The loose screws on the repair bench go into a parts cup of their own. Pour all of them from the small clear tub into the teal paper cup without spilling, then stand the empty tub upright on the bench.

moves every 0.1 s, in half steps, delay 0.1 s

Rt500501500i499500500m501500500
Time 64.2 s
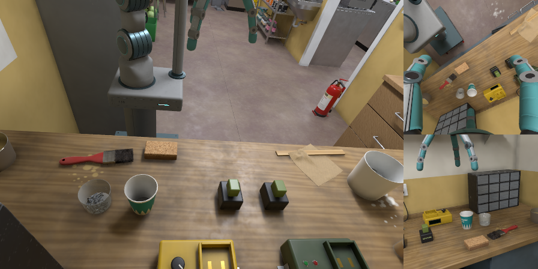C543 R515548403501600500550499414184t500394679i591553679m409553679e450509483

R486508493499502497500t500512500i490494500m510494500
R465520481497506496500
R442530468496510494500t500511499i491495499m509495499
R425540458495512491500t500507499i491495499m509495499
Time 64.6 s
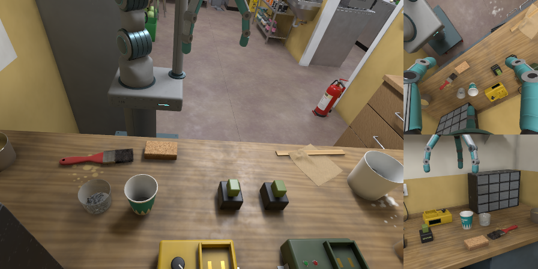C543 R510552400503600498548497412169t500406679i582547679m418547679e448509485

R417546452494512488500t500506500i490494500m509494500
R415550451494514488500t500505500i490494500m510494500
R415550451494516490500t500506500i489494500m511494500
R418552450492516489500t500507500i490494500m510494500
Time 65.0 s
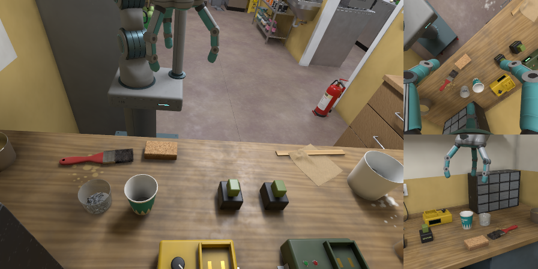C543 R492562390512599494538490408147t500413679i571541679m429541679e442509490

R420554449493516488500t500508500i490494500m510494500
R419554451493516488500t500508500i496497500m504497500
R420556449493516488500t500509500i496498500m504498500
R423556448491518487500t500509500
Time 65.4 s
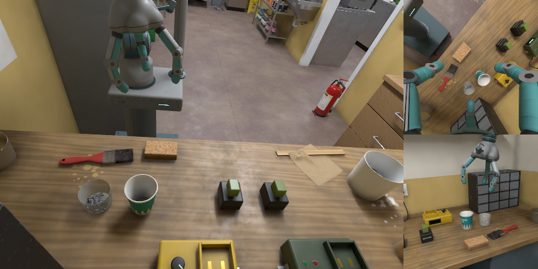C543 R475574378521597488525482405125t500423679i561535679m439535679e441509492

R426560447491520487500t500500501i495497500m506497500
R427560448491520487500t500509500i483490498m518490498
R430564447492522485500t500502500i501500500m499500500
R433564446490524484500i504503500m495503500
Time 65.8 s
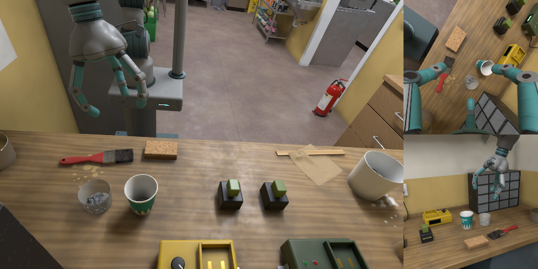C543 R459587366529593479509475404105t500431679i551529678m449529678e442509488

R438568444489524481500t500499500i509505501
R445574443488526479500
R453576445488528479500
R465574448488530479500
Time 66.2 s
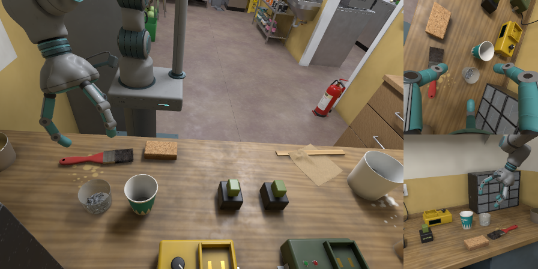C543 R446602353538586465486468406117t500431679i559534679m441534679e441511479

R479572452488530479500
R492570456487528476500
R502560463490524480500
R508544475492520485500
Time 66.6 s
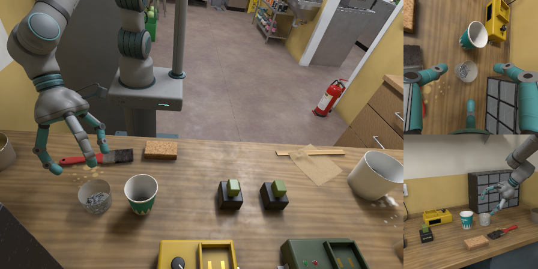C543 R442618343542576450461466414117t500431679i559534679m441534679e439514469

R511522485494512490500
R506510496497506496500
hold
hold
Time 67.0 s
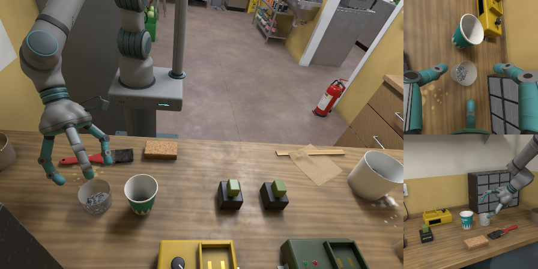C543 R443622340542572444453465419117t500431679i559534679m441534679e438515465

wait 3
R503498499
hold
hold
R503502499
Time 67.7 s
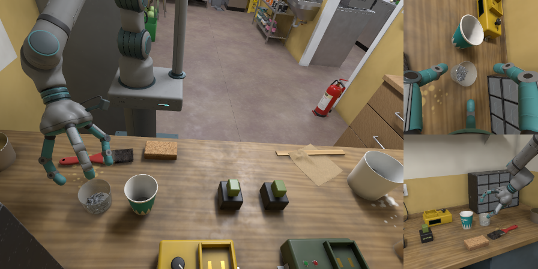C543 R443622340542572444453465419117t500431679i559534679m441534679e438515466

R510518489
R517534479
R520546472
R522546468
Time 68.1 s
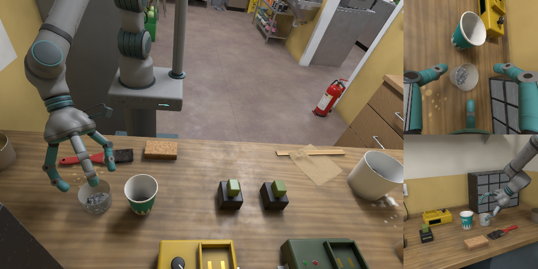C543 R446627337542572445453465419117t500431679i559534679m441534679e438517462

R520546472
R517536477
R511524485
R507514490
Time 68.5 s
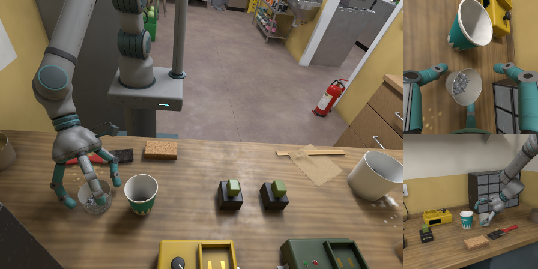C543 R450636331542572445453465419117t500431679i559534679m441534679e438521453

hold
R501500498
hold
R500500500
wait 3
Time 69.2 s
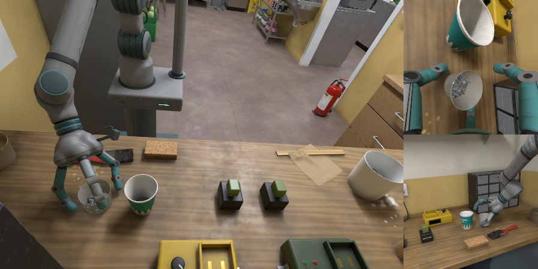C543 R451638330542572444453465419117t500431679i559534679m441534679e438522451

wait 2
Rt500514500i510506500m508496501
Rm507496501
Rt500513500i510506500m507496501
Rt500508499i508505499m507496500
R497500501i507504499m507496500
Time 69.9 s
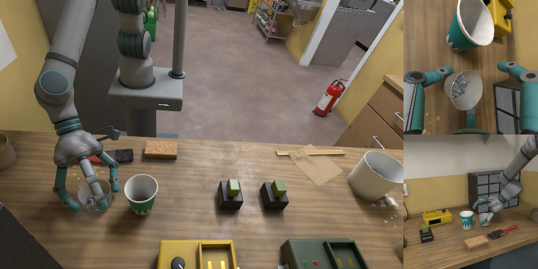C543 R451638330542572444453465419110t500445679i568539679m447531679e438522451

Rt500503500i506504500m507496500
Rm507496500
Ri504502500m507496500
Ri504502500m507495500
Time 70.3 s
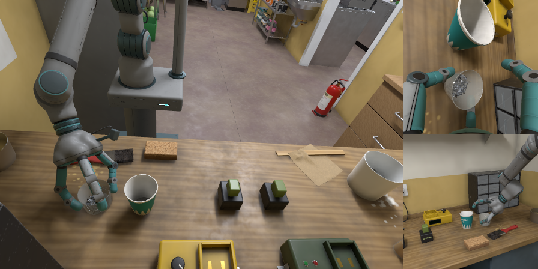C543 R450638330542572444453465419108t500449679i576544679m454527680e438522451

Rt500503500i504502500
Rt500504499
Rt500506499i502501500
R500496500t500507498
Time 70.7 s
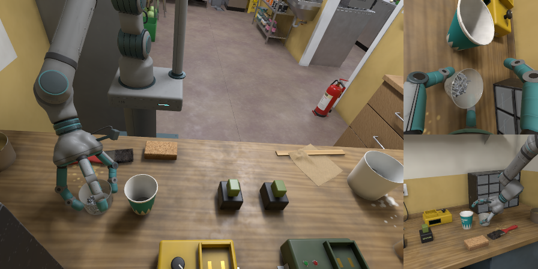C543 R450638330542572444453465419110t500448679i580546679m457526680e438522451

R503478499
R503456499502502496500
R504434500508510488500
R508424502514518480500
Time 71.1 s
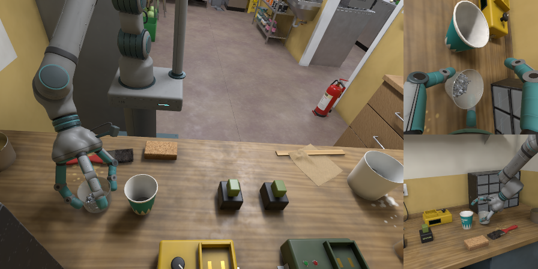C543 R451633330543571444452466419110t500450679i581547679m457527681e438521453

R514422502518520475500
R519430502519520474500
R523438502519518474500
R528444502521518475500
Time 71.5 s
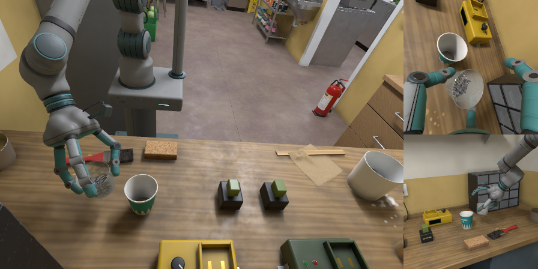C543 R454617331547570447436485424110t500450679i581547679m457527681e439517459

R531452504521516475500
R536458504521516475500
R539468503524514474500
R542474505524512474500
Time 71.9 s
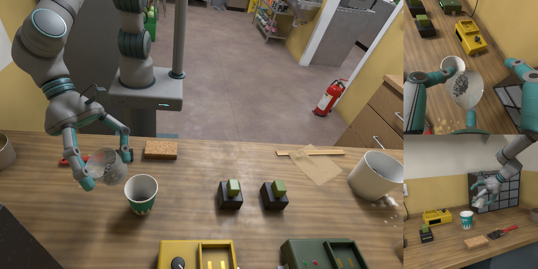C543 R461606332554569451426510433110t500450679i581547679m457527681e440515462

R544484505524512474500
R545488504524512474500
R547496504525510474500
R547504504527508475500
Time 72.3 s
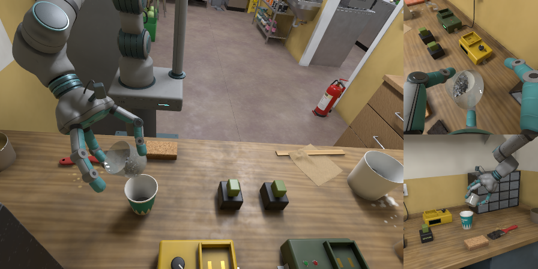C543 R471602333563566458425537445110t500450679i581547679m457528681e441516460

R547510504527508475500
R546518506527508475500
R544526505529508476500
R539530503528506478500
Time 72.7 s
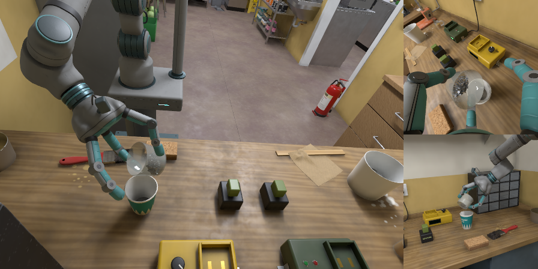C543 R481604334572561467430560460110t500450679i581547679m457528681e441518454

R530530503523504480500
R521524503517504484500
R511512501509502491500
R504504502504500497500
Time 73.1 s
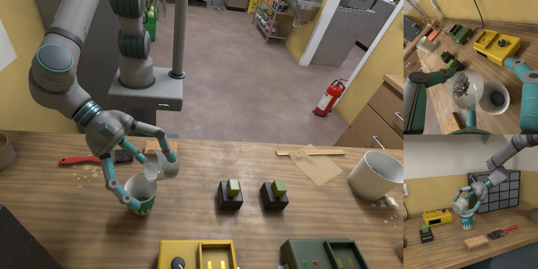C543 R489610335579556474439575476110t500450679i581547679m457528681e441522447

R499500502
hold
hold
hold
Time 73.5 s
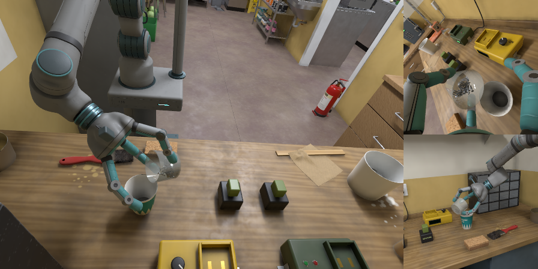C543 R489610335580555475440576477110t500450679i581547679m457528681e441522446

hold
hold
hold
R500500500
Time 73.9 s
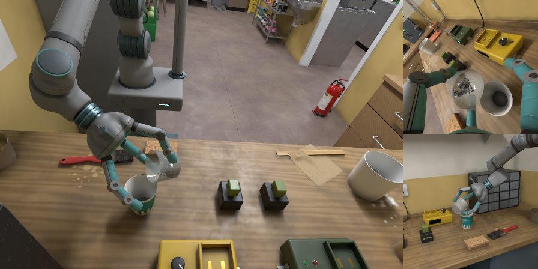C543 R489610335580555475440576477110t500450679i581547679m457528681e441522446

hold
hold
hold
hold
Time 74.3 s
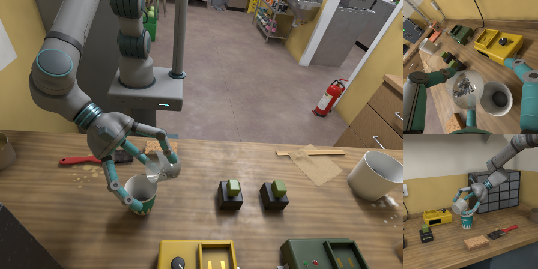C543 R489610335580555475440576477110t500450679i581547679m457528681e441522446

hold
hold
hold
hold
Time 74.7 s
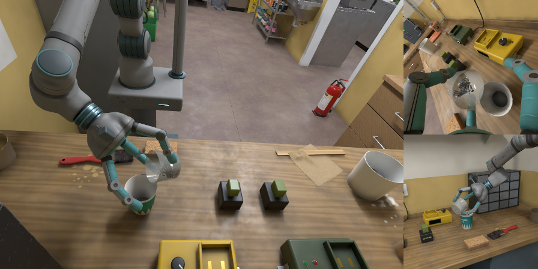C543 R489610335580555475440576477110t500450679i581547679m457528681e441522446

hold
R496502498508502493500
R495506497518504486500
R491510496524506483500
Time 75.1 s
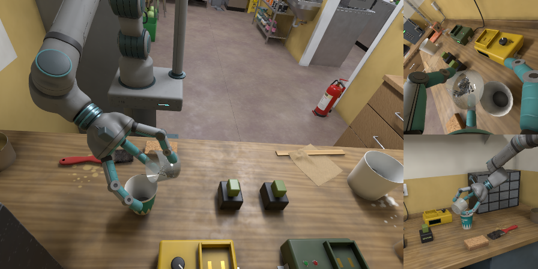C543 R489611335581554476441578479110t500450679i581547679m457528681e441523445

R492508494526508479500
R492510494526508477500
R492510494525508476500
R492510494519508478500
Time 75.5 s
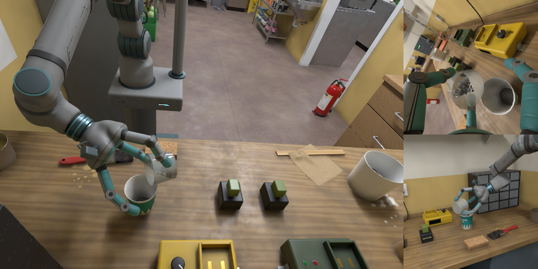C543 R487612334587546481453588497110t500450678i581547679m457528681e438527438

R492508494516508481500
R495506497512506484500
R495506497510506485500
R495504497510504485500
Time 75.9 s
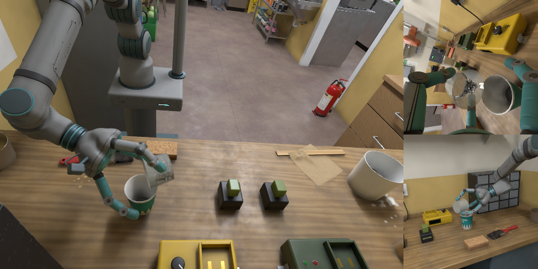C543 R486614333592535481466593511110t500451678i581547679m457528681e436531434

R495506497509502486500
R496504500506502487500
R495500497504504486500
R495502497505502485500
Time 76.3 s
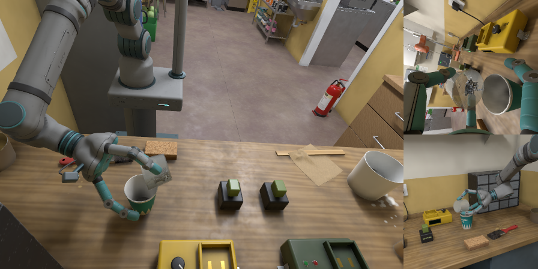C543 R485615333594527481477596518110t500451678i581547679m457528681e434534431

R495502497505502485500
R496500498503502484500
R496502500502500486500
R496502500502500486500
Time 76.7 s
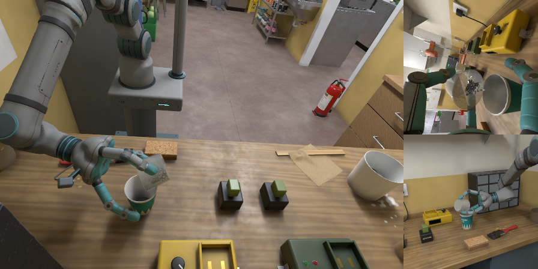C543 R484615332597516480488597522110t500451678i581547679m457528681e431537428

R496500498501500485500
R496502498499500484500
R496502498499500484500
R496504498500500487500
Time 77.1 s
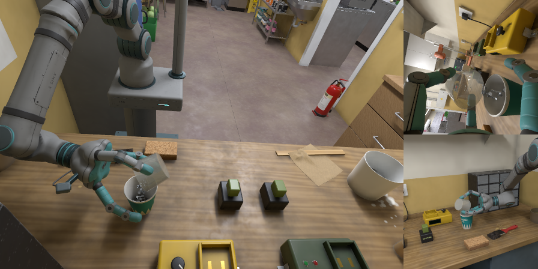C543 R483615332598506480499598522110t500451678i581547679m457528681e430542424

R496502498499500488500
hold
R499498502499500497500
hold
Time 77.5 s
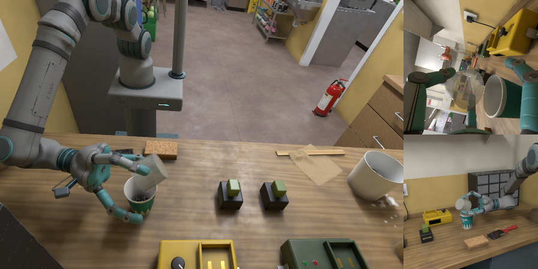C543 R483615332598498480507597522110t500451678i581547679m457528681e428545422

R500500500
hold
R498492499496500503500
R496472498489496510500
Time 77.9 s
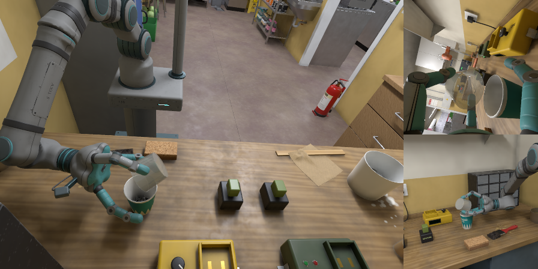C543 R483615332598497480507597521110t500451678i581547679m457528681e428545422

R492454498479494521500
R485442499470490530500
R476440500464488534500
R466446497460488537500
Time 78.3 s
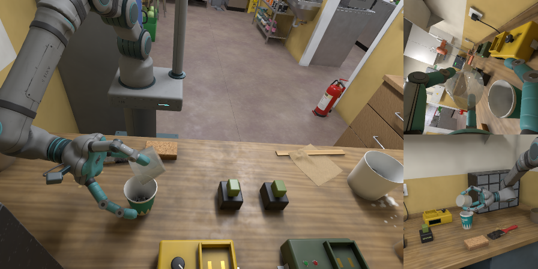C543 R481607332598508484493600507110t500451678i581547679m457528681e429539427

R459458498460488538500
R454468498460488538500
R452482499462488537500
R452496499462488537500
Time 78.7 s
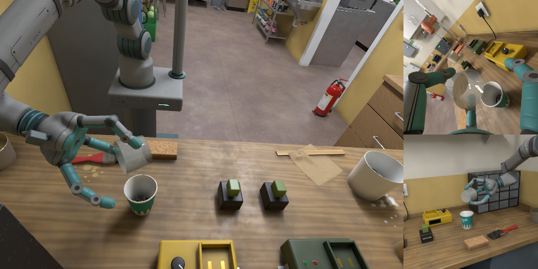C543 R472598331594531486466591475110t500451678i581547679m457528681e430532433

R453508500460486538500
R456522499460486538500
R461532499460488538500
R466542502460488538500
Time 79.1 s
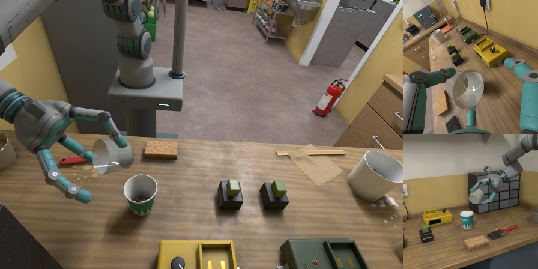C543 R461600331584552483448566446110t500451678i581547679m457528681e431528438

R470550503461488539500
R475558501461490539500
R479560501460490538500
R486564502460488538500
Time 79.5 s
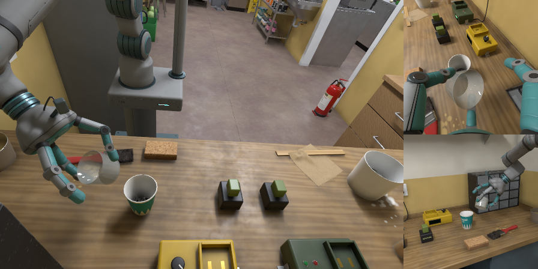C543 R454610331571566473440535428110t500451678i581547679m457528681e433524445

R489564504461488539500
R496560505462490537500
R501552503463490536500
R501544503467490533500
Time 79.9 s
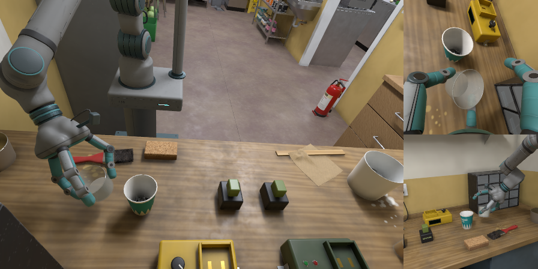C543 R450626331552573455444489418110t500451678i581547679m457528681e437521451

R501536503475492526500
R501532503487496514500
R501528503
R500522500
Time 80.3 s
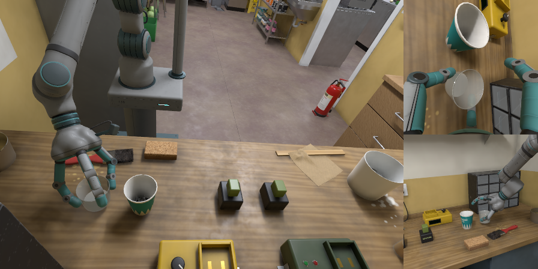C543 R450634331541572444454464419110t500450678i581547679m457528681e438521454

R500514500
R500508500
R500504500
hold
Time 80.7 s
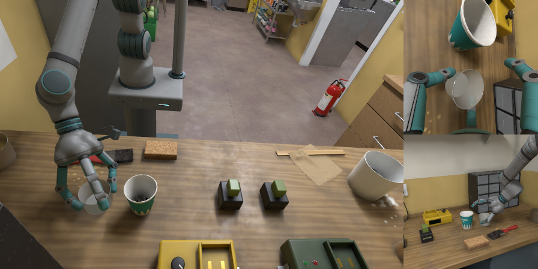C543 R450638331541572444454464419110t500451678i581547679m457528681e438522452

hold
Rt500499500m503497499
Rt500499500m500499500
Rt500498500i502501500m498501500
Rt500497500i504502500m496502500
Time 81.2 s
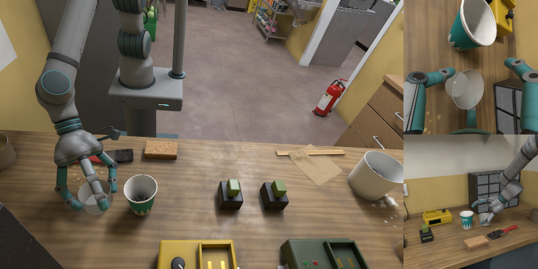C543 R450638331541572444454464419111t500449678i581547679m456528681e438522452

Rt500489500i507504500m490505499
Rt500475500i509505500m476512498
Ri506504500m480509498
Rt500486500i501500500m487506499
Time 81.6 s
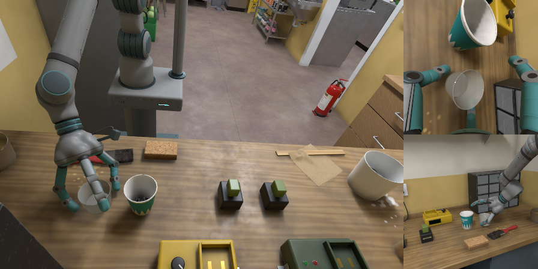C543 R450638331541572444454464419141t500432679i590552679m441536680e438522452

Ri495497500m496501499
R499498502i493496500
R499496502i492496500m500499500
Ri492496500
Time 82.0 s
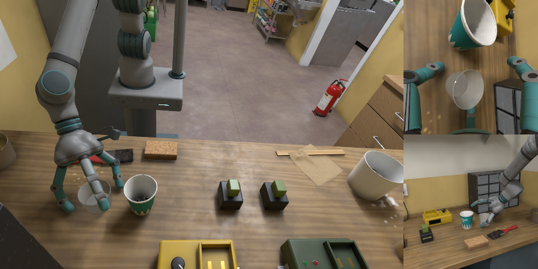C543 R450638331541572444454464419148t500424679i585549679m433539679e438522452

R497494501i492496500
R496490505i492495500
R494482508i492495500
R491470514i492495500
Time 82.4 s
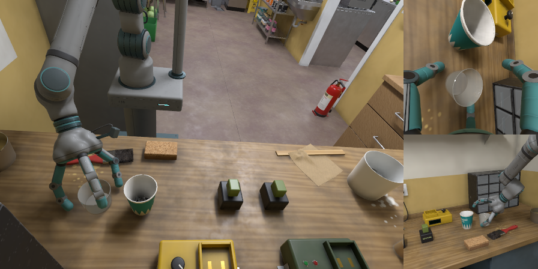C543 R450637331541572444454464419141t500424679i576544679m434538679e438522453

R486454520i492496500
R478438527i495497500
R476426533
R474420536500500500500
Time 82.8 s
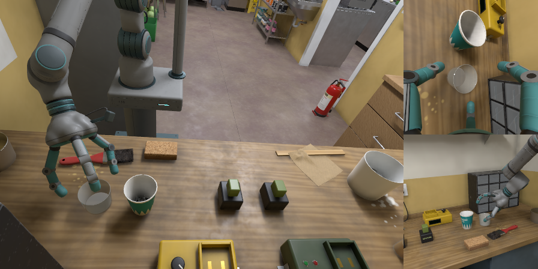C543 R446625336541572444454464419134t500424679i567539679m434538679e438518461

R475420534
R476426533
R480438528
R484454519
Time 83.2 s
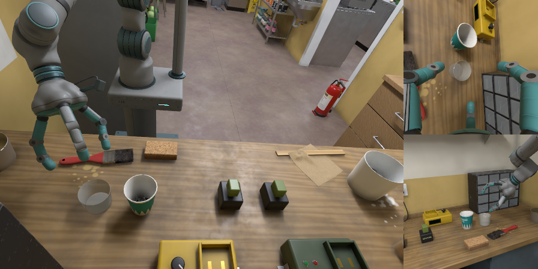C543 R440608344541571443453463420133t500424679i567539679m434538679e439513474

R490470511
R497486505
hold
hold
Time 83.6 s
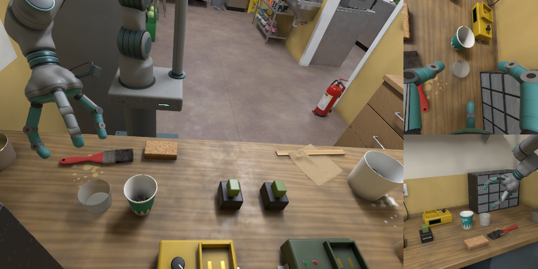C543 R439603346541572444454464419133t500424679i567539679m434538679e440512479

hold
hold
hold
hold
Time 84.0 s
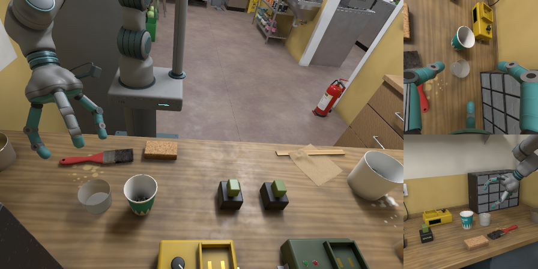C543 R439603346541572444454464419133t500424679i567539679m434538679e440512479

hold
hold
hold
hold
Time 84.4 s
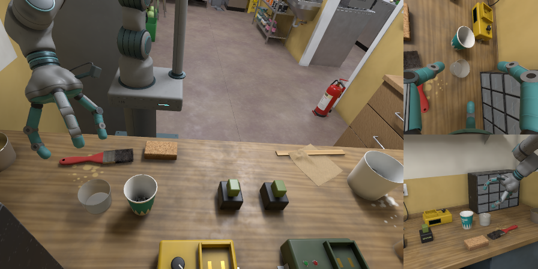C543 R439603346541572444454464419133t500424679i567539679m434538679e440512479

done
